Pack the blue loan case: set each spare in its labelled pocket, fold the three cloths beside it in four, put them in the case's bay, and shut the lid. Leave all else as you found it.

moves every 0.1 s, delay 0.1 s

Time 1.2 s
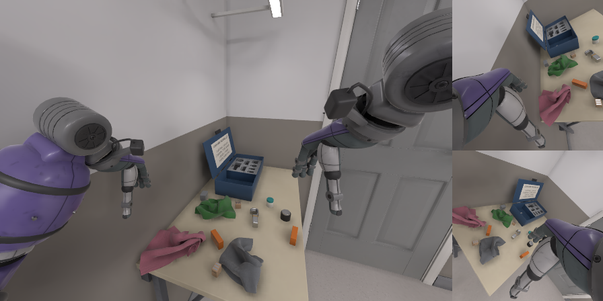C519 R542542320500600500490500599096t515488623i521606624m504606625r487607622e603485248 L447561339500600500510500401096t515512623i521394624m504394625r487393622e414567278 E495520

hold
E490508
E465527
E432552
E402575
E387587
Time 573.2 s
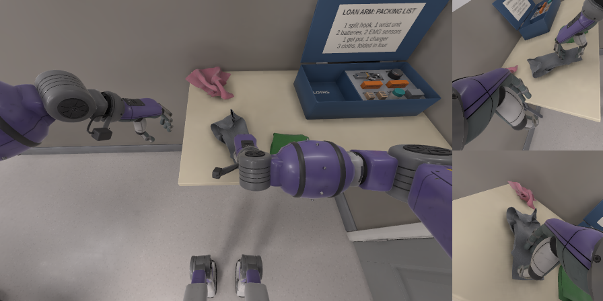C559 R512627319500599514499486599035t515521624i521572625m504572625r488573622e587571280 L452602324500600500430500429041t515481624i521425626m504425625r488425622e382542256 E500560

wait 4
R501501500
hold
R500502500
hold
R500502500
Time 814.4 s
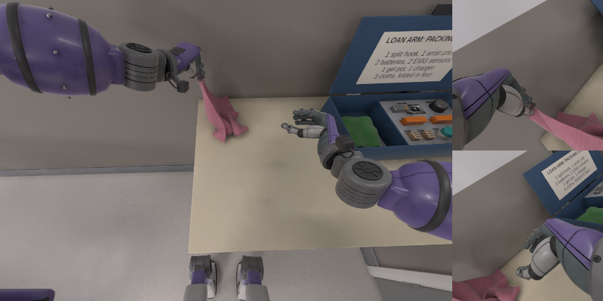C559 R546590327434542562569500572040t515519625i521574626m504574626r487575622e622547248 L481581364517591538465541416000t514460626i522451625m505450626r487453622e407512290 E500560

L510474489494494503500e511473501
L509477488494494503500e509479500
L510476488494494502500e512477500
L510476487495493501500e512477499
L510475487496492501500e514477499
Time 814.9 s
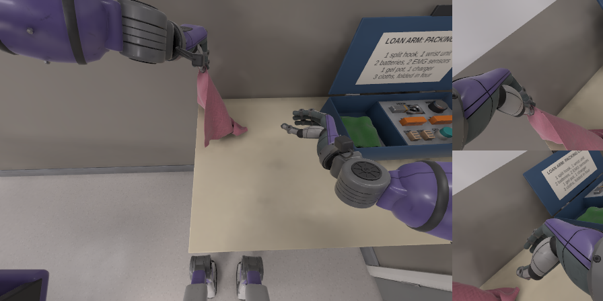C559 R546591327434542562569500572040t515519625i521574626m504574626r487575622e622548248 L486569357509595529474531408000t514460626i522450625m505450626r487453622e413500290 E500560

L509477486497491501500e513478498
L510477486497491501500e512483499
L510477486497491500500e510489500
L511477486497492500500e510489500
L510478486497492501500e513487500
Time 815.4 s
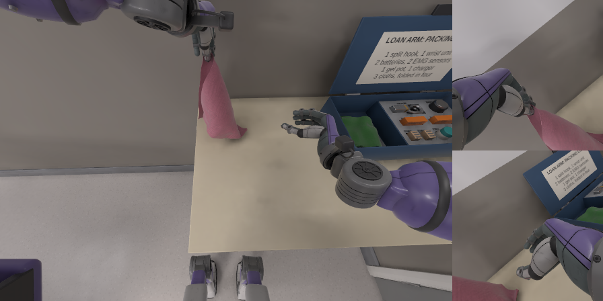C559 R546590327434542562569500572040t515519625i521574626m504574626r487575622e622547248 L491556350504597525489525404000t514460626i523450625m505450626r487453622e419491290 E500560

L510480487497492501500
L509482489498493501500
L506488491498495500500
L504492494499497500500
hold
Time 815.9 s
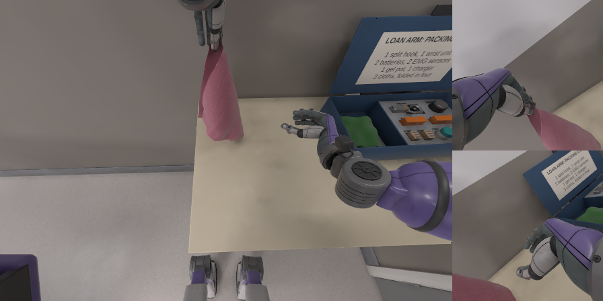C559 R546591327434542562569500572040t515519625i521574626m504574626r487575622e622548248 L495547344500598521500521402000t514460626i523450626m505450626r487453622e424486289 E500560

hold
hold
hold
hold
L500500501
